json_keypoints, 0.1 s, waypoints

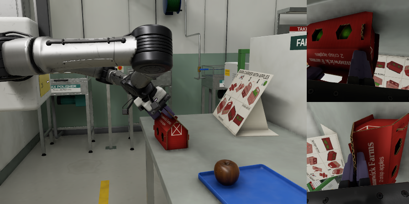R 532 -47 983, 70 0 -71, -71 0 -70, 3. L 509 78 951, 54 -34 -77, 53 85 -1, 0. Base. Camera 247 -994 1209, 22 96 -18, 97 -23 -2
{"right": {"points": [447.2, -47.5, 1067.8, 539.7, -47.2, 990.5, 523.7, -47.1, 974.6]}, "left": {"points": [444.3, 119.0, 1042.9, 514.7, 86.1, 951.0, 504.1, 69.2, 951.1]}, "base": [0.0, 0.0, 0.000]}

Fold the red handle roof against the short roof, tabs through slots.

{"right": {"points": [446.7, -47.1, 1067.7, 545.1, -47.2, 996.4, 518.6, -47.2, 969.7]}, "left": {"points": [443.5, 118.6, 1042.5, 514.7, 86.5, 950.8, 504.2, 69.1, 951.0]}}
